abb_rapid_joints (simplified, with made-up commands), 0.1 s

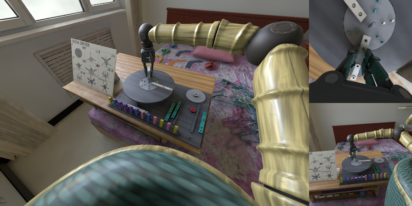R joints 110 -2 79 81 112 82 -125, 679 299 120, 0 0 -100, -42 91 0, 17. Torso joints 478. Camera 122 29 523, 60 25 -76, 38 -93 0
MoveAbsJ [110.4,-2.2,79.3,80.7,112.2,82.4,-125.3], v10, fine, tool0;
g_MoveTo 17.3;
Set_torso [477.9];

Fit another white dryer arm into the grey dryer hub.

MoveAbsJ [110.1,-2.2,78.9,80.8,111.9,81.9,-124.2], v40, fine, tool0;
g_MoveTo 0.0;
